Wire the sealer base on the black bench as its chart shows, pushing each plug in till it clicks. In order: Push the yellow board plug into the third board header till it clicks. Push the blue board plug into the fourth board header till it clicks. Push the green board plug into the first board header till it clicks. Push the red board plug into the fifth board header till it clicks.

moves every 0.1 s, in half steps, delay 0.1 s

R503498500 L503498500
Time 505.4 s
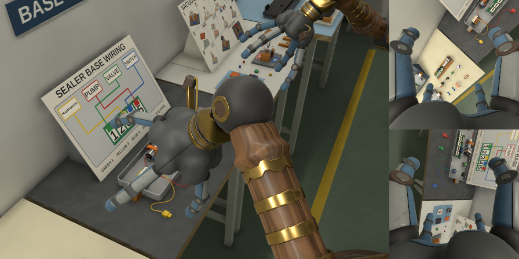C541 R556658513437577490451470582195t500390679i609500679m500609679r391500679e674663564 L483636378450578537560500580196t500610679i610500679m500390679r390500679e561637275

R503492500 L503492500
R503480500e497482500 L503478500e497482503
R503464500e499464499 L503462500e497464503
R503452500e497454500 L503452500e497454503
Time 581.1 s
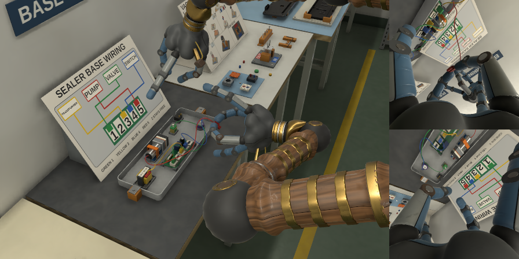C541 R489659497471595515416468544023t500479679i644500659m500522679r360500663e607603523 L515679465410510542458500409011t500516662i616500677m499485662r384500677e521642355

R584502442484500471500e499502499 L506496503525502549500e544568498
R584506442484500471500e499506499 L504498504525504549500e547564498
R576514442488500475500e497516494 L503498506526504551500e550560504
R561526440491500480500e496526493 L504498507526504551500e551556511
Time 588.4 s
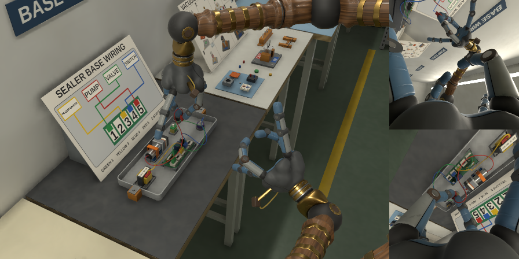C541 R493689486497600498411498546002t500489679i642500659m500511679r354500657e597616511 L541678447441470575423493437028t500524663i646500657m500477662r354500658e537666311

R503550500e497524489 L525502452464534468500e438388420
R503530500 L508506449466528469500e459396413
R503512500 L475514440463510472500e472402423
R503504500 L445522433463494475500e470400445
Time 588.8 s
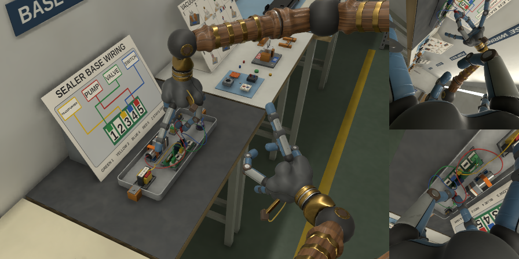C541 R492700486497600499411498546002t500489679i642500659m500511679r354500657e597620509 L545681436455505589411500455028t500524663i646500657m500477662r354500658e526645292

L426524436463486478500
L414528439463484481500
L411528439463484481500
L421522446467484482500e465388502
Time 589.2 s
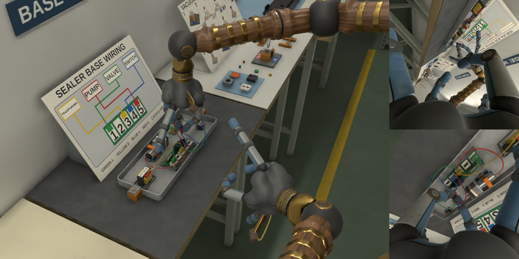C541 R492700486496600499411497546002t500489679i642500659m500511679r354500657e597621509 L528688421450536579416502446028t500524663i646500657m500477662r354500658e520623282

L444514460474488486500
L467508476483492492500
L486502492
hold
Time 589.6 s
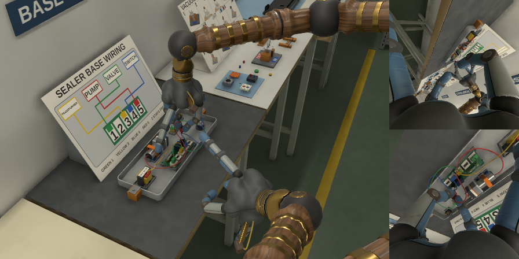C541 R492700486496600499411497546002t500489679i642500659m500511679r354500657e597621509 L516692413449553568420501440028t500524663i646500657m500477662r354500658e516605282

L503498500
hold
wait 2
R504498501 L503500503
R506498503
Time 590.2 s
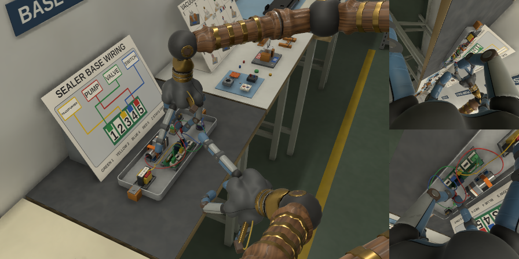C541 R492700486496600499411497546002t500489679i642500659m500511679r354500657e597621509 L516692413449553568420500440028t500524663i646500657m500477662r354500658e515605282

L503500503
hold
hold
R504510499499500499500
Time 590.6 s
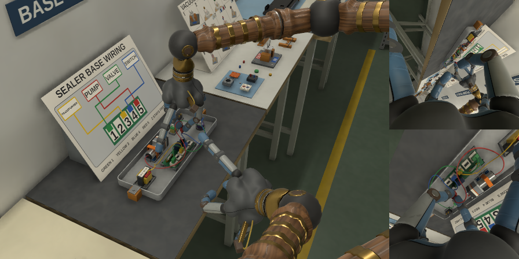C541 R493700486496600499411497546002t500489679i642500659m500511679r354500657e597621509 L516693413449553568420500440028t500524663i646500657m500477662r354500658e515605283

R507520496497502497500
R513528493497502497500
R518530490499500496500
R524522490
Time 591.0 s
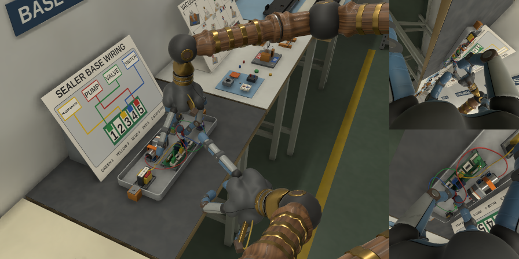C541 R494704485498600497412499547002t500489679i642500659m500511679r354500657e597623508 L516693413449553568420500440028t500524663i646500657m500477662r354500658e515605283

R524508490
R517504497
R507506501
R501506504 L503498500
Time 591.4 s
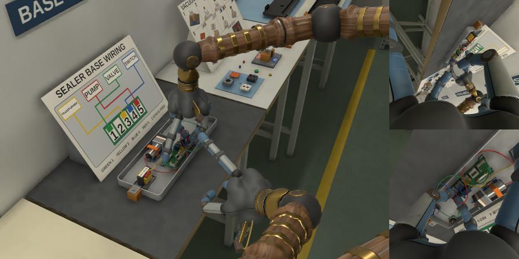C541 R498707483499600497412500547002t500489679i642500659m500511679r354500657e600626509 L516692413449553568420500440028t500524663i646500657m500477662r354500658e515605283

R501506504
R501504501
R503504500
R503506500
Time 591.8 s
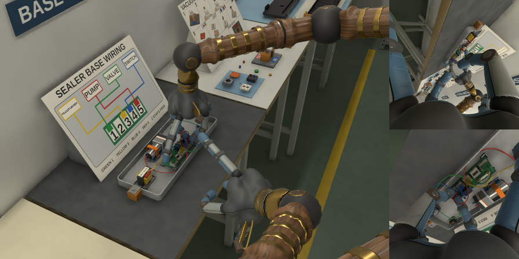C541 R497709484500600497412501547002t500489679i642500659m500511679r354500657e599626509 L516692413449553568420500440028t500524663i646500657m500477662r354500658e515605283

R503510500
R503514500
R504516501
R504518501
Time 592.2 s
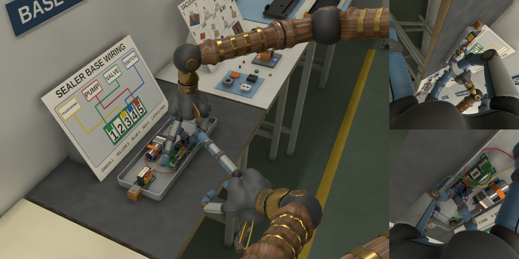C541 R497710484499600497412501547002t500489679i642500659m500511679r354500657e599627508 L516692413449553568420500440028t500524663i646500657m500477662r354500658e515605283

R504520501
Ri498500501m500483490r502500501
hold
Rr502500501
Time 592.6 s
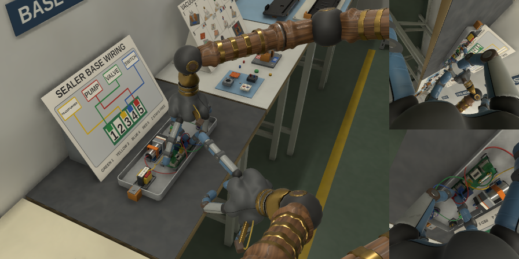C541 R498711484499600497412500547002t500488679i641500660m500510678r355500657e599628508 L517692413449553568420500440028t500524663i646500657m500477662r354500658e515605283

Rr503500502
Rt500518489m500483490r503500502
R503508503m500488494e493496496
R503502503
R501498501
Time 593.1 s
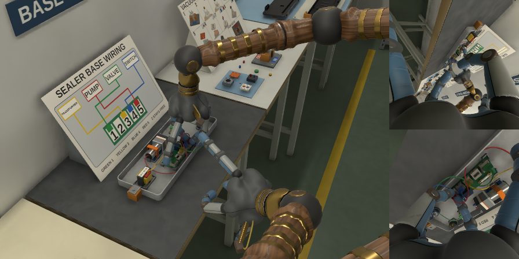C541 R498711484499600498412500547002t500488679i639500661m500510678r359500660e599627508 L516692413449553568420500440028t500524663i646500657m500477662r354500658e515605283

R501496501
hold
hold
Rt500496499i507500496m500506500r495500497
Rt500495499m500507500
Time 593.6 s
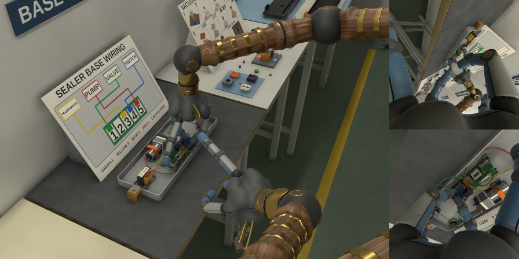C541 R498711484499600497412501547003t500488679i639500661m500511679r359500660e599627509 L516692413449553568420500440028t500524663i646500657m500477662r354500658e515605283

Rt500495499m500508500
R501498501t500497500i501500500m499508502r500500501
Rt500499500m499505502r500500501
Rt500507497i496500504m500494498r502500503
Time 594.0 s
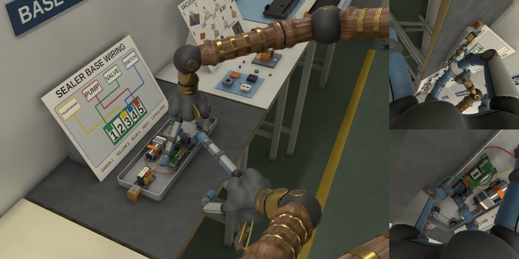C541 R497710484499600497412501547011t500483678i647500657m500513676r354500657e599627509 L516692413449553568420500440028t500524663i646500657m500477662r354500658e515605283

R504492501t500514493i494500506m500484492r507500506
R504484501t500519489i491500508m500476484r507500506
R503480500503500500500t500513492i490500508m500481487r508500506
R503482500504500499500t500506497i490500507m500491494r508500506
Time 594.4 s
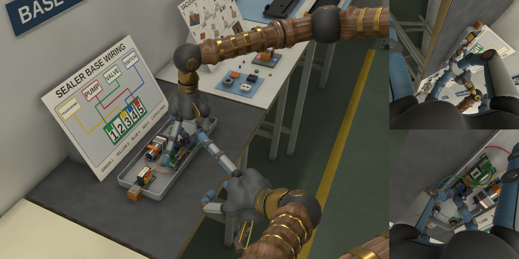C541 R498709484499600497412501547000t500491675i641500662m500506674r359500662e600626509 L516693413449553568420500440028t500524663i646500657m500477662r354500658e515605283

R503482500504500499500t500502499i492500506m500494497r508500506
Rt500501500i493500505m500497499r508500505
Rt500499501i493500504m500499500r508500505
Rt500499501i498500501m500501501r508500505
